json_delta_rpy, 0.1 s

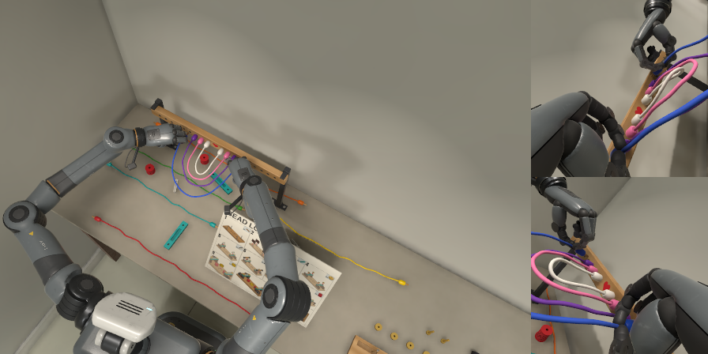R 649 46 271, 39 34 -86, 58 63 51, 0, tips 17 38 107, 24 50 108, 6 45 63, -14 43 57. L 664 252 281, 60 -31 -74, -34 74 -58, 0, tips 17 -35 108, 24 -50 109, 6 -44 68, -13 -41 61. Base. Camera 93 -249 1465, 43 14 -89, 43 -90 7

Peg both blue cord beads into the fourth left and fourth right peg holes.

{"right": {"position": {"x": 0.0, "y": -0.1, "z": -0.3}, "rotation": {"roll": 0.4, "pitch": 0.6, "yaw": -0.4}}, "left": {"position": {"x": 0.4, "y": -0.1, "z": -0.5}, "rotation": {"roll": 0.0, "pitch": 0.0, "yaw": 0.2}}}
